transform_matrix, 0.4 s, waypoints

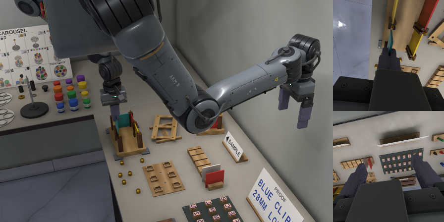R 546 -97 368, 0 0 -100, 0 -100 0, 94. L 92 388 155, 0 1 -100, 100 -1 0, 3. Base. Camera -82 -958 1035, 23 81 -54, 96 -29 -3
right matrix: 1.000 0.000 0.000 0.546 0.000 -1.000 0.000 -0.097 0.000 0.000 -1.000 0.368; gripper: 0.094
left matrix: 0.007 1.000 -0.002 0.092 1.000 -0.007 0.006 0.388 0.006 -0.002 -1.000 0.155; gripper: 0.003
base: 0.000 0.000 0.000

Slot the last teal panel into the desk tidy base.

left matrix: 0.006 1.000 -0.001 0.092 1.000 -0.006 0.006 0.388 0.006 -0.001 -1.000 0.146; gripper: 0.000
